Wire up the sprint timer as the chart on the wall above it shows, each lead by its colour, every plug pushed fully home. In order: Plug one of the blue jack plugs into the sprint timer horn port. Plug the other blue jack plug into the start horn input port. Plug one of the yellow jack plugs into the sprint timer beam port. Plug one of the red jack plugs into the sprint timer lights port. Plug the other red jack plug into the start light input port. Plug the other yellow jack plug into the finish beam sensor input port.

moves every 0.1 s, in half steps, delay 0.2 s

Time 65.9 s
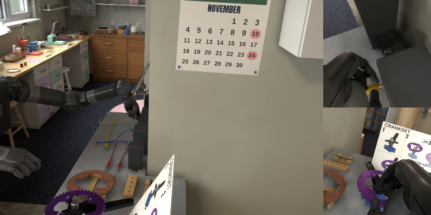C521 R405635462537586536593469480007t517531606i518562608m506544574r490540566l478539560e294620421 L477673654536587467498466406001t511464605i519442609m506455562r490457555l478458551e384648655

hold
L508500501
L513500501
L515500500
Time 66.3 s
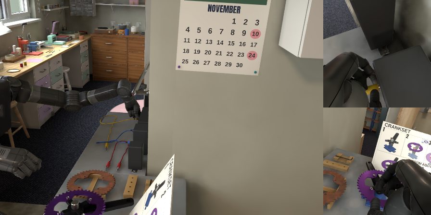C521 R405635462537586536593469480007t517531606i518562608m506544574r490540566l478539560e294620421 L478673654537587467498466406001t511464605i519442608m506455562r490457555l478458551e385647654

L515500500
hold
hold
L506500502t506486493i502514491
